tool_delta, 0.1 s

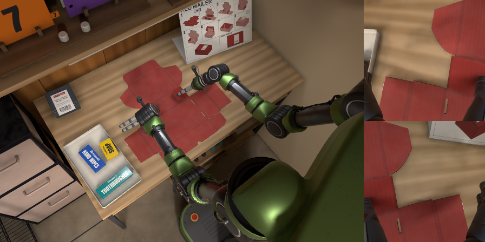R 171 1236 786, -4 88 48, 85 -23 48, 126, tips 0 -106 125, 12 102 129, -12 102 129. L -107 1237 584, -45 88 18, 71 23 66, 126, tips 0 104 126, 12 -102 129, -12 -102 129. Base. Camera 2094, 7 90 42, 100 -8 0

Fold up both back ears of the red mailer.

R514530474494500499500t500497493i500500500m500500500 L514471473506500500500t500501498i500499500m500499500 B500500500
